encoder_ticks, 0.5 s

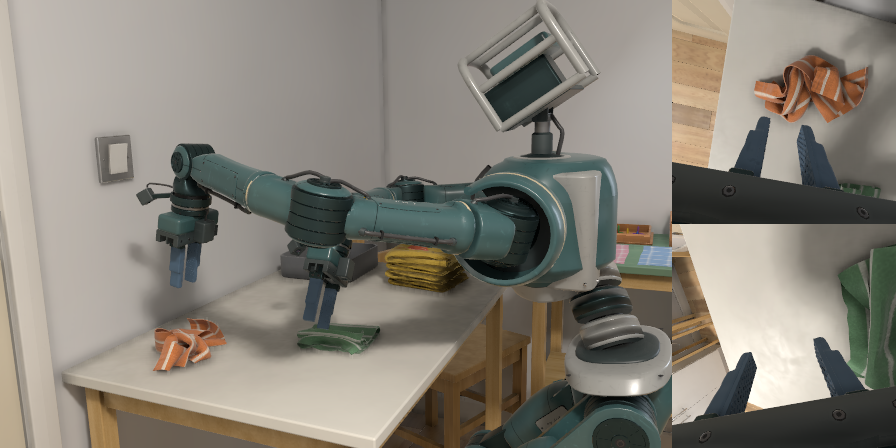R joints 87 -14 -85 77 -95 65 -94, 367 268 858, 1 51 -86, 8 -86 -51, 60. L joints 106 50 -94 71 -88 91 -159, 579 365 940, 20 1 -98, 0 -100 -1, 29. Torso joints 251. Base. Camera -162 1244 1237, 44 -88 -19, -90 -44 -4
3038,1892,1084,2921,970,2783,978,60,3255,2613,977,2855,1052,3081,241,29,251,0,0,2048

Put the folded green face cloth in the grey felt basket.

3092,1893,1089,2901,1024,2895,960,45,3255,2613,977,2855,1052,3081,241,29,251,0,0,2048
